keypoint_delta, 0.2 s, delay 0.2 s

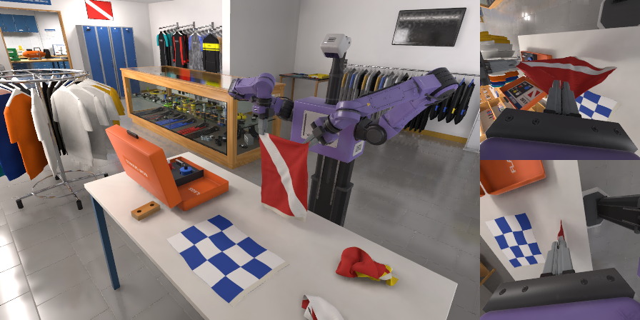R 110 383 1162, 0 100 -1, 77 0 64, 3. L 273 375 990, -45 75 49, 42 66 -63, 6. Base. Camera 776, 1 41 91, 100 -2 0

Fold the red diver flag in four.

R495484507503499504495499499 L502482510494495502498503493 B500500500
